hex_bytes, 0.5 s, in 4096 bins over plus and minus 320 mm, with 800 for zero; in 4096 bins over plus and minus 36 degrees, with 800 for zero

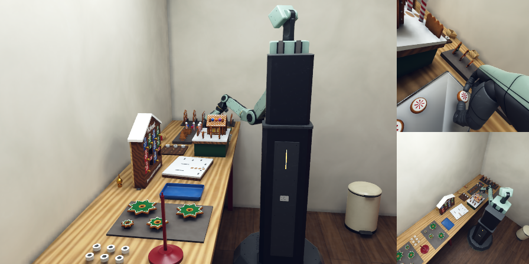R 76 710 2492, 0 100 0, -100 0 -2, 15, tips 23 32 129, 23 81 131, 8 53 80, -13 51 71. Base. Camera 1611, -1 28 96, 100 2 0

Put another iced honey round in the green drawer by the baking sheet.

7267377CF7F3809C92E5C800800800800800800800800800800800800800800800
